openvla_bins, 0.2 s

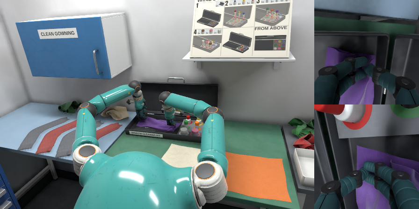R 96 109 1370, 22 60 77, -26 79 -55, 0, tips 0 -4 144, 12 3 146, -12 2 146. L -84 75 1431, 18 76 63, 30 -65 70, 0, tips 0 5 142, 12 -7 144, -12 -7 145. Base. Camera 698, -8 -91 -42

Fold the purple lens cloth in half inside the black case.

128 128 128 128 128 128 0 128 128 128 128 128 128 128 128 128 129 132 132 133 128 126 0 128 128 128 128 128 128 128 128 128 128 128 128
